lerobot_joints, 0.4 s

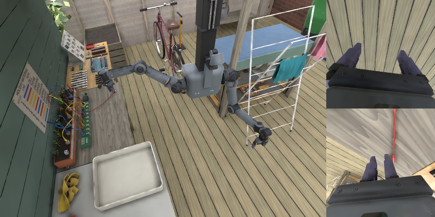R joints 18 135 -97 56 -64 70 -122, -140 -805 892, -9 6 -99, -58 -82 0, 21. L joints 14 4 20 84 -8 -99 -12, 491 391 441, 0 0 -100, 0 100 0, 94. Torso joints 104. Base. Camera 1203 -511 1976, -67 8 -74, 20 98 -9
{"right_j1.pos": 18.1, "right_j2.pos": 134.6, "right_j3.pos": -97.3, "right_j4.pos": 55.6, "right_j5.pos": -64.5, "right_j6.pos": 69.8, "right_j7.pos": -122.2, "right_grip.pos": 23, "left_j1.pos": 14.2, "left_j2.pos": 3.8, "left_j3.pos": 19.5, "left_j4.pos": 83.9, "left_j5.pos": -8.1, "left_j6.pos": -98.8, "left_j7.pos": -11.8, "left_grip.pos": 100, "t1.pos": 104.4, "forward.pos": 0.0, "left.pos": 0.0, "turn_left.pos": 0.0}

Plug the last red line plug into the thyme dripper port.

{"right_j1.pos": 18.2, "right_j2.pos": 134.9, "right_j3.pos": -96.3, "right_j4.pos": 56.3, "right_j5.pos": -64.9, "right_j6.pos": 69.3, "right_j7.pos": -121.8, "right_grip.pos": 23, "left_j1.pos": 15.2, "left_j2.pos": 4.1, "left_j3.pos": 19.3, "left_j4.pos": 82.9, "left_j5.pos": -8.0, "left_j6.pos": -98.5, "left_j7.pos": -11.8, "left_grip.pos": 100, "t1.pos": 104.4, "forward.pos": -69.9, "left.pos": -6.0, "turn_left.pos": 0.0}
